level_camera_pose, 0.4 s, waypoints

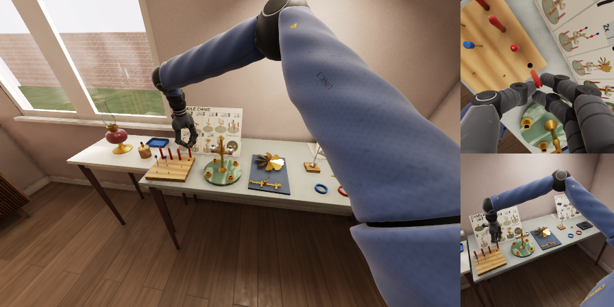R -226 434 719, 4 99 12, 69 -11 71, 0, tips 0 -12 176, 15 13 179, -15 2 175. Base. Head -7 34. Camera 1375, 0 57 82, 100 0 0
R443608430504599512569489571000t500500500i500500500m500500500 B500500500 E500500

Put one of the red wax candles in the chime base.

R468605427506599511584489553000t500510495i500487495m500499500
